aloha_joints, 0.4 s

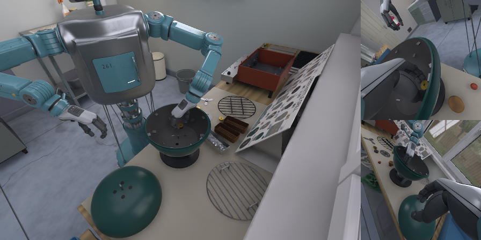R joints 105 54 -108 113 88 -35 3, 479 -139 1003, 6 8 -99, 54 84 10, 33, tips 15 23 124, 23 71 125, 7 71 125. L joints 71 52 -77 95 98 -60 -43, 468 201 908, -6 5 -100, -20 98 6, 31, tips 15 -25 124, 24 -70 126, 6 -70 125. Torso joints 326. Base. Camera 1033 8 1492, -69 23 -68, 37 93 -5
[1.240, 0.911, -1.337, 1.665, 1.718, -1.050, -0.746, 0.32, 0.015, -0.025, 0.124, 0.024, -0.070, 0.126, 0.006, -0.070, 0.125, 1.833, 0.941, -1.891, 1.979, 1.543, -0.608, 0.044, 0.34, 0.015, 0.023, 0.124, 0.023, 0.071, 0.125, 0.007, 0.071, 0.125, 0.326, 0.000, 0.000, 0.000]

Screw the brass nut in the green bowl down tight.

[1.075, 0.985, -1.211, 2.007, 1.002, -1.027, 0.397, 0.32, 0.015, -0.025, 0.124, 0.024, -0.069, 0.125, 0.006, -0.070, 0.125, 1.838, 0.942, -1.889, 1.981, 1.544, -0.612, 0.046, 0.34, 0.015, 0.023, 0.124, 0.023, 0.071, 0.125, 0.007, 0.071, 0.125, 0.324, 0.000, 0.000, 0.000]
